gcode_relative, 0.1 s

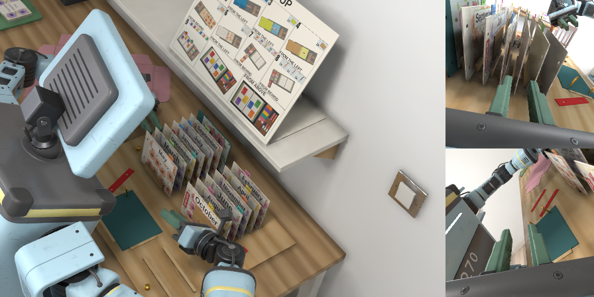R 374 -141 150, -17 97 -15, 74 3 -67, 24. L 536 207 68, -2 -98 -18, -99 0 14, 24. Base. Camera -156 -919 1380, 45 53 -72, 82 -56 10

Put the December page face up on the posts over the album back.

T1 G91 G1 X0.3 Y0.5 Z-1.2 A0.2 B0.9 C-0.7 S24.0
